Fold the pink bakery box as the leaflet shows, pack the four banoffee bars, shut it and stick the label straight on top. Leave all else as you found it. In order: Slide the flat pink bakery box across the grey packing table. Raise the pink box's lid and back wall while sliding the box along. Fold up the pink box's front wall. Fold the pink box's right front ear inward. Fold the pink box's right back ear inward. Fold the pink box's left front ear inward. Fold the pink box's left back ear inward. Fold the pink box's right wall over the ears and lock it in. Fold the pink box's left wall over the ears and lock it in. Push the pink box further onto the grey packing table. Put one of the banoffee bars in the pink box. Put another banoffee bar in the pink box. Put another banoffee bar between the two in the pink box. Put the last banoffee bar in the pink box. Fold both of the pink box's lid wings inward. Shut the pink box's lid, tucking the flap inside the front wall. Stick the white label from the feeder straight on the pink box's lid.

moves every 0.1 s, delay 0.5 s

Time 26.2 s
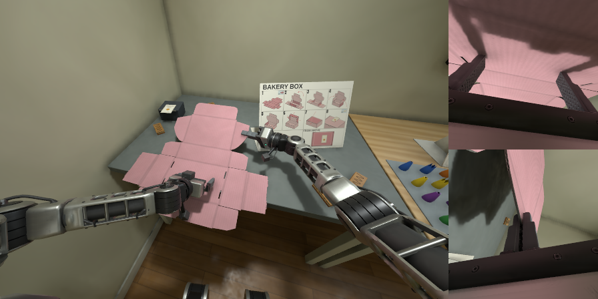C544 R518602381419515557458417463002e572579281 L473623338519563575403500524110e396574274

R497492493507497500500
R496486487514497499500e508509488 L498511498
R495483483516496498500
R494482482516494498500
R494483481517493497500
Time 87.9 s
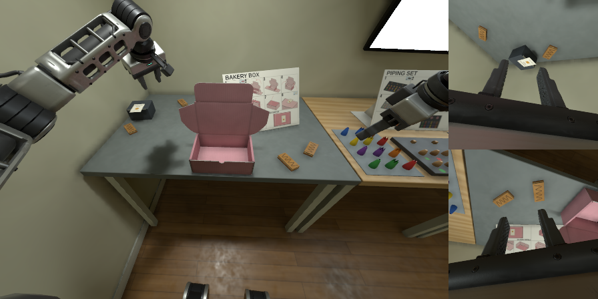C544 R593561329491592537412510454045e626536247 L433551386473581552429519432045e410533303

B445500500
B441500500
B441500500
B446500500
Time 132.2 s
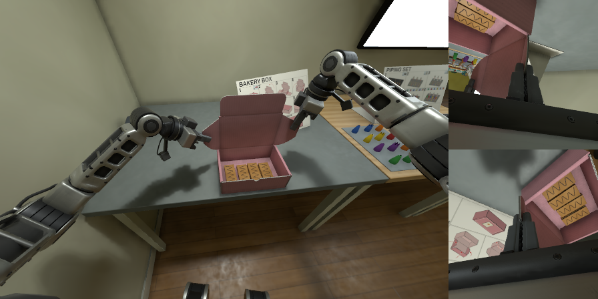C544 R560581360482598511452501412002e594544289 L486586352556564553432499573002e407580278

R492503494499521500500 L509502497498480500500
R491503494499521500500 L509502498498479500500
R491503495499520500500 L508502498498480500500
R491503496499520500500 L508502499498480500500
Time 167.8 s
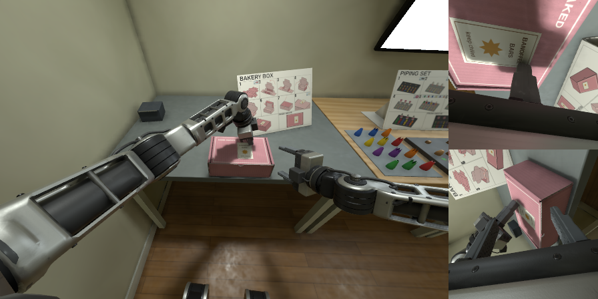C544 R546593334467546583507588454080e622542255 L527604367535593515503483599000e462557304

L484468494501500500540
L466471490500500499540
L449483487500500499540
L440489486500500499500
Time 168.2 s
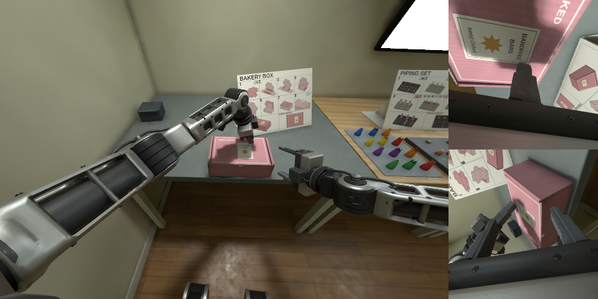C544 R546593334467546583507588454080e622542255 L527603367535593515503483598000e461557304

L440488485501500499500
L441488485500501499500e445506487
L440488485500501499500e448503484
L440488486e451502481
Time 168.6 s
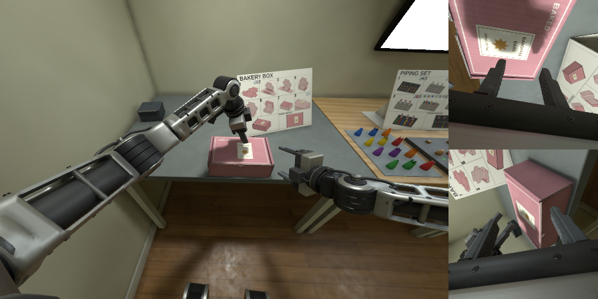C544 R546593334467546583507588454080e622542255 L510591362535592517503481598080e445561304

L444489486500500499500
L465493491
hold
hold
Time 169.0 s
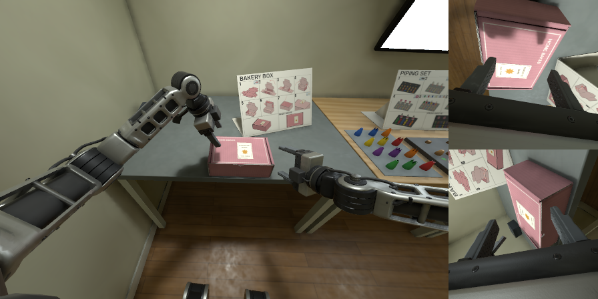C544 R546594334467546583507588454080e622542255 L487586357537591518503480598080e422566299

hold
L499500500
hold
hold
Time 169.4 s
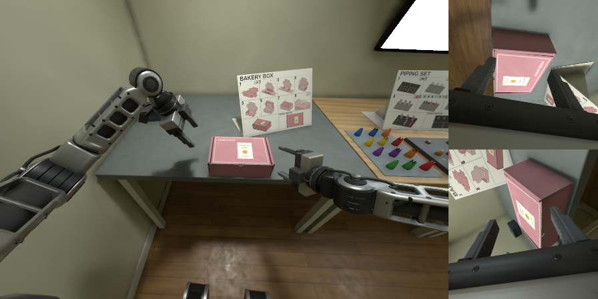C544 R546593334467546583507588454080e622542255 L472583353538591518502479598080e410565293

hold
hold
hold
hold
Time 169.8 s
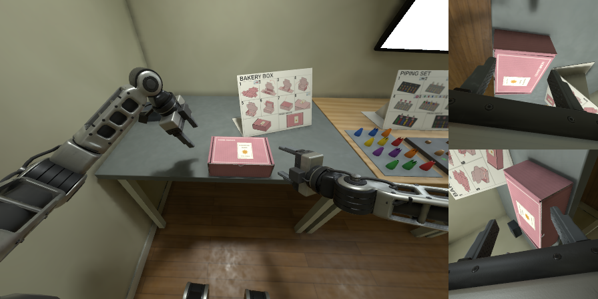C544 R546593334467546583507588454080e622542255 L472583353538591518503480598080e410565293

hold
hold
hold
hold
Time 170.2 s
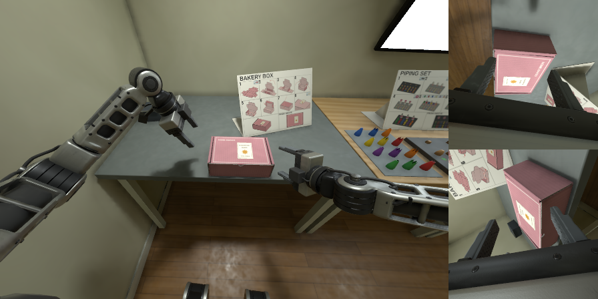C544 R546593334467546583507588454080e622542255 L472583353538591518503480598080e410565293

hold
hold
hold
hold
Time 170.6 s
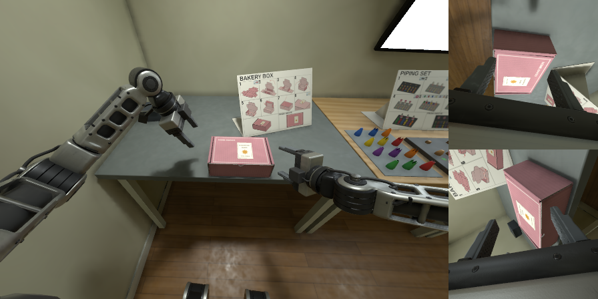C544 R546593334467546583507588454080e622542255 L472583353538591518503480598080e410565293

done
